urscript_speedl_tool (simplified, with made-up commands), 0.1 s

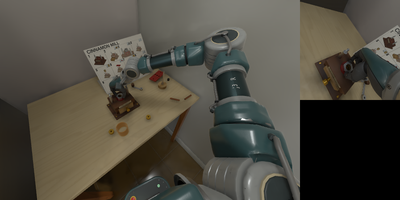R -176 469 423, -1 100 -2, -94 0 35, 20, tips 13 22 124, 15 69 126, 7 46 63, -10 43 56, -22 42 51. Base. Camera 561, 0 77 64, 100 0 0

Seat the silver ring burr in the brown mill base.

speedl(in_tool([-0.003, 0.004, -0.005, 0.00, 0.00, 0.00]), a=5)
rq_move(204)
set_thumb([-0.005, -0.051, 0.010])
set_index([-0.005, 0.051, 0.010])
set_middle([0.000, 0.000, 0.000])
set_ring([0.000, 0.000, 0.000])
set_little([0.000, 0.000, 0.000])
set_base([0.000, 0.000, 0.00])
